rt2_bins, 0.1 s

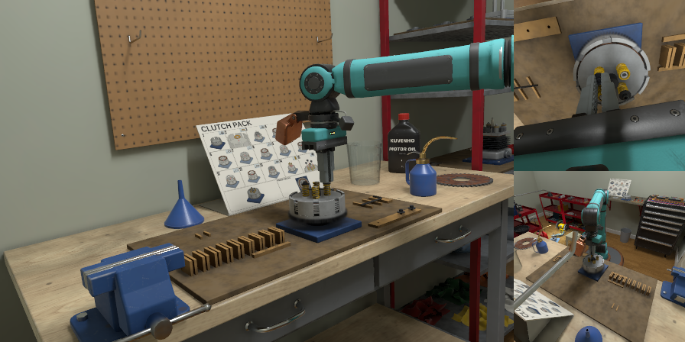R 663 186 140, 0 0 -100, 2 100 0, 8. Camera 3 968 361, 75 -64 -19, -66 -75 -8

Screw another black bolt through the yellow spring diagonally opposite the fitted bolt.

0 128 128 128 127 127 87 255
